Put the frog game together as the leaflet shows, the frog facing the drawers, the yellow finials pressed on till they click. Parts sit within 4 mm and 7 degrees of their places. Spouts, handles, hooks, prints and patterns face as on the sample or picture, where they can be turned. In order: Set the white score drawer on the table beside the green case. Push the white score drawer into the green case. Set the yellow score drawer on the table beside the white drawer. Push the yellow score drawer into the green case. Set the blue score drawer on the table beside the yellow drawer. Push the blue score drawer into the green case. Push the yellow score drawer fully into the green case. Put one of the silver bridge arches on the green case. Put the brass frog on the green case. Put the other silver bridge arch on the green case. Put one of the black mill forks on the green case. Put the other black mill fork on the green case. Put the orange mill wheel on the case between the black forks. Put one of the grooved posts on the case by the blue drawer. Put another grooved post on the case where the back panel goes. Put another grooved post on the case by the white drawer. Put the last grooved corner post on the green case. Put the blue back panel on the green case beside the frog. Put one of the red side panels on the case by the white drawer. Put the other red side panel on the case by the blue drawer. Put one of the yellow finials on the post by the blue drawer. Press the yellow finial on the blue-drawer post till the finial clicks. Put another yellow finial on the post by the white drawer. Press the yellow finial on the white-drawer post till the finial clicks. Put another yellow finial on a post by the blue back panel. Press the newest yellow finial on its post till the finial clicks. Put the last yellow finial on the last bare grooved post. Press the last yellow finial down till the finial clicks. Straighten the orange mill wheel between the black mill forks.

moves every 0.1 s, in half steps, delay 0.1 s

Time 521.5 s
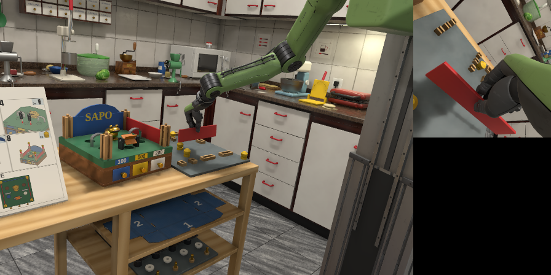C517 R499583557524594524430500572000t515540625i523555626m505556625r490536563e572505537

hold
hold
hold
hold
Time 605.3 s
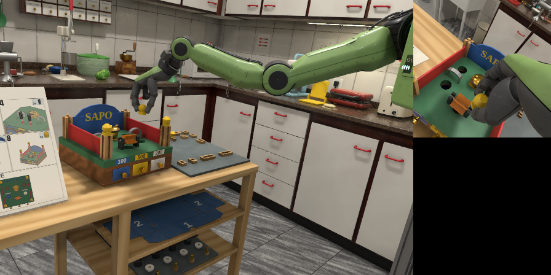C517 R455557499495598483413504549018t515528624i524561625m506561625r490543556e553522486

R500502504 B560496451
Rt501511497 B561496452
B557496457
B550496463
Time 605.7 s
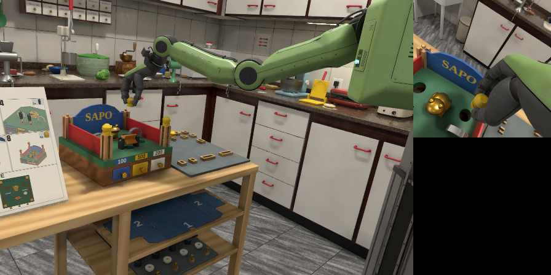C517 R440558526493598484420504560018t515528624i524561625m506561625r490543556e536522500

B540497471
R504494498 B527497482
B513498492
R505494495
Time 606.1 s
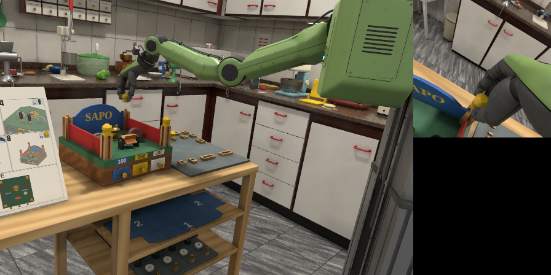C517 R432559544492598484425504566018t515529624i524561625m506561625r490543556e525522511

hold
hold
hold
hold
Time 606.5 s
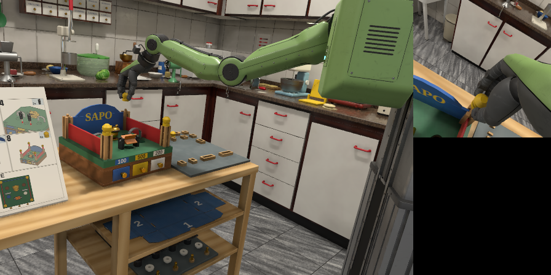C517 R433558542492598485425504566018t515529624i524561625m506561625r490543556e524522511

hold
hold
B500500500
E512497
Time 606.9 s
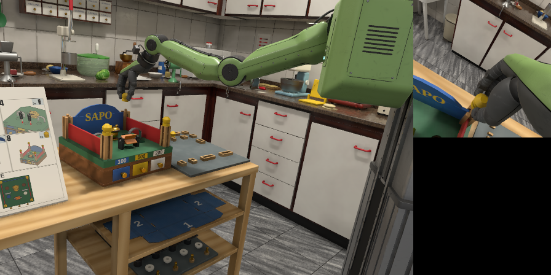C517 R433558543492598485425504566018t515529624i524561625m506561625r490543556e524522511

E537491
Rt500511497 E570483
E602475
E628468
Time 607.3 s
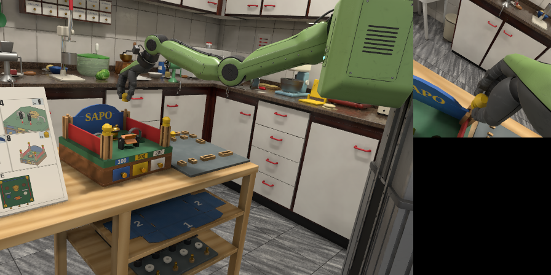C517 R433558543492598485425504566018t515529624i524561625m506562625r490543556e524522511

E642465
E645464
E634467
E612473
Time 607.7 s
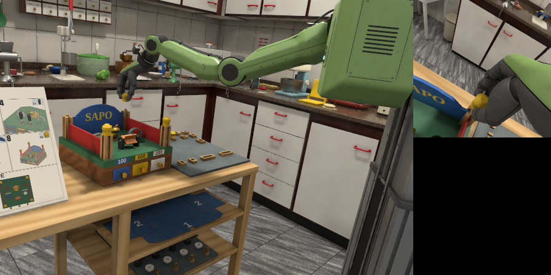C517 R433558543492598485425504566018t514529624i524561625m506562625r490543556e524522511

E580481
hold
hold
hold
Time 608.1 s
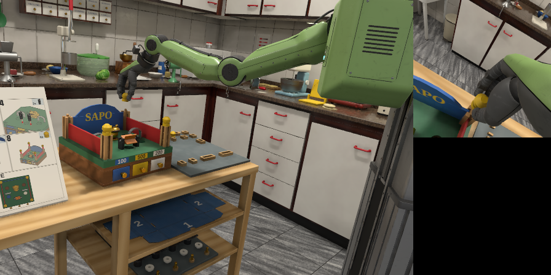C517 R433558543492598485425504566018t514529624i524561625m506562625r490543556e524522511

hold
hold
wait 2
R501512502501496494500
R502524503503492491500
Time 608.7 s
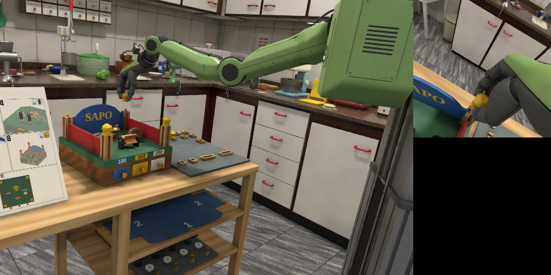C517 R433558543492598485425504566018t514529624i524561625m506562625r490543556e524522511

R501530502503492493500
R500530500
R500518500
hold
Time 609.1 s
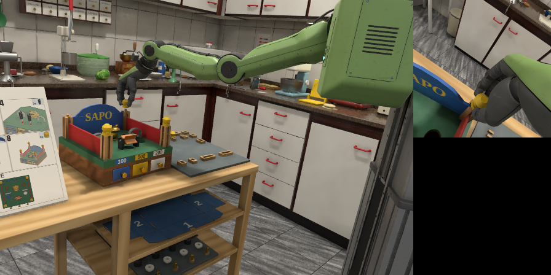C517 R433564543497599486422507562018t514529624i524561625m506562625r490543556e523520511

R500500500
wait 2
R502502499
R502504499502498499500
R500506500
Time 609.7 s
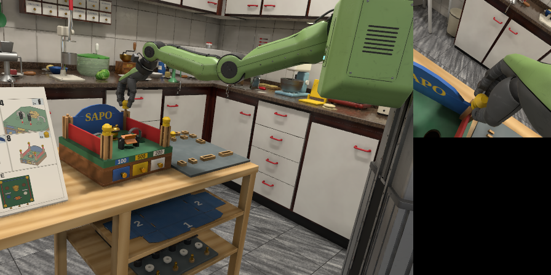C517 R433565543497599486422506562018t514529624i524561625m506562625r490543556e524520511

R500504500
R500506500
R500508500
Rt502510498i499494499m501494498
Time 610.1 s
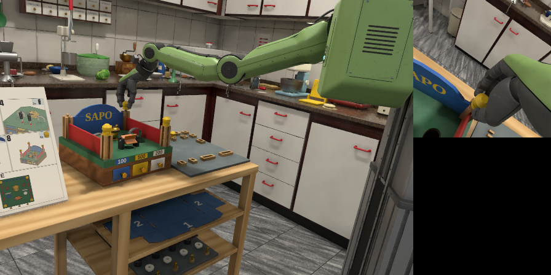C517 R433566543497599486422506562016t514530624i524560625m506562625r490543556e524520511

Rt502511497m501493497
Rt502510498m500494498
hold
R502500499
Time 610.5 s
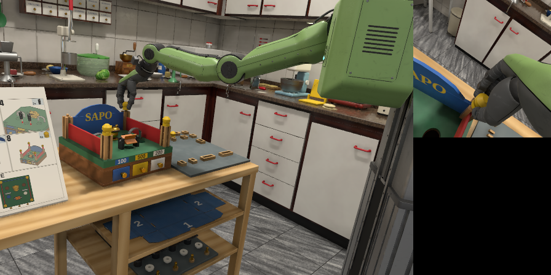C517 R433567543497599486422506562016t515530624i524560625m507562625r490543556e524520511

R501502497504494499500
R501504497510488500500
R502504496510486500500
R502502496510486500500
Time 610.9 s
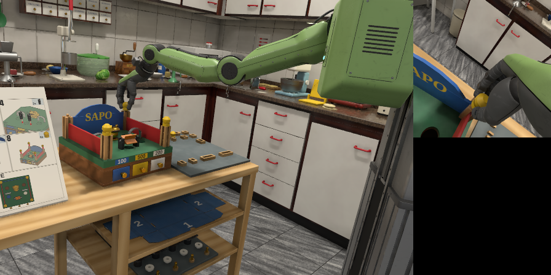C517 R433567543498599489419504558016t515530624i524560626m506562625r490543556e524521510

R502504496510484500500
R502504496510486500500
R501504497507492500500t501512496i498492497m500493497
R500504500503496501500t501513496m500492497
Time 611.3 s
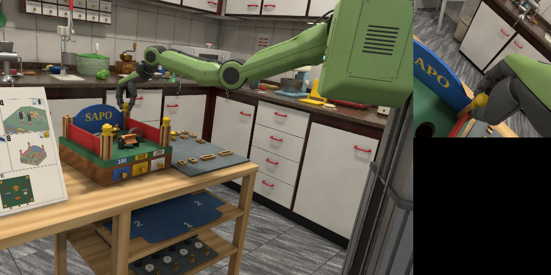C517 R433567543498600497413500549016t515530624i524560626m506562625r490543556e525524510

Rt501515495i498491496
Ri498492497
Rt501512497i499494498m500494498
Rt500504499i500498499m500498499
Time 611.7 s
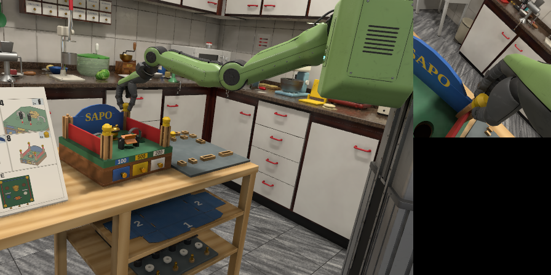C517 R433568543498600498412499548015t515530624i523559625m506561625r490543556e526525510

R500502500t500499500i500501500m500501500
Rt500498500i500502500m500502500
R500500500t500497500i500503500m500503500
Rt500496500i500504500m500504500
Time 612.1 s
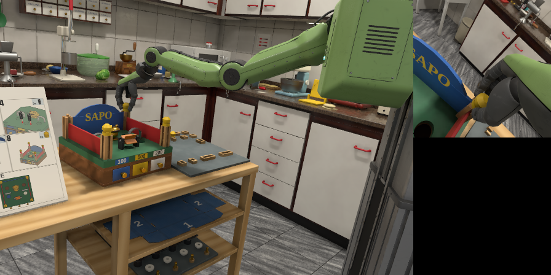C517 R433568543498600498412499548019t515528624i524561625m506563625r490543556e526525510

Rt500493500i500510500m500508500r500498504
Rt500496500r500499505
Rr500499505
R500498500t500506500i500496500m500495500r500498507
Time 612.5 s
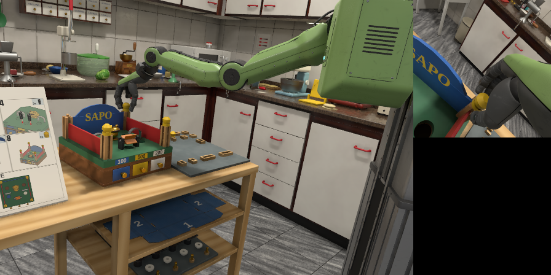C517 R433568543498600498412499548033t515522624i524570625m506570625r490542559e526525510

R500486500i500496500m500495500
R500474500i500496500m500495500
R500464500t500504500i500496500m500495500r500500501
R500466500i500496500m500495500
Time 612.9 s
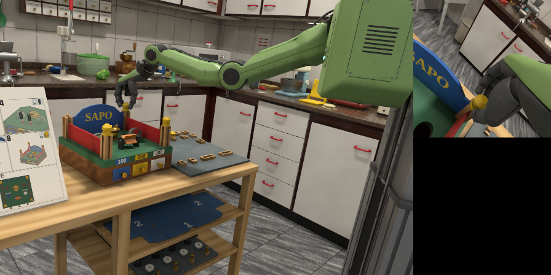C517 R433565543498600498412499548024t515528624i524567625m506566625r490540566e526525510

R500478500502498499500t500503500i500496500m500495500
R502490499t500503500i500496500m500495500
R503498501501498497500t500503500i500496500m500495500
R503500501501498497500t500504500i500496500m500495500
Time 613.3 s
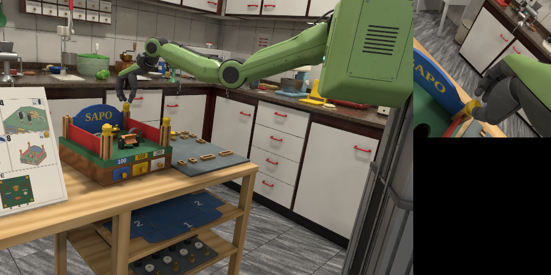C517 R434560543498600499412499547015t515531624i524563625m506560625r490540566e525524510

R502498499502498499500t500504500i500495500m500495500
R502500499502498499500t500504500i500495500m500495500
R502504499t500504500i500495500m500495500
R500508500t500504500i500495500
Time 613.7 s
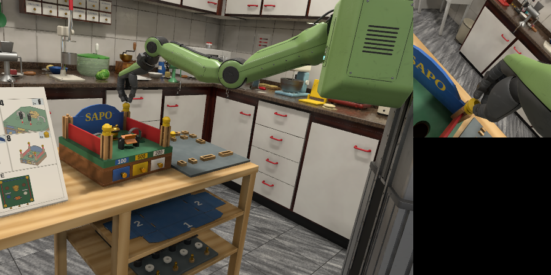C517 R434560543500600500411500546005t515536624i524557625m506554626r490540566e525523510

R500512500t500504500i500495500
R500512500501498497500t500504500
R500514500t500504500
R498518501498500497500t500506498i499497499m500498500r500500499
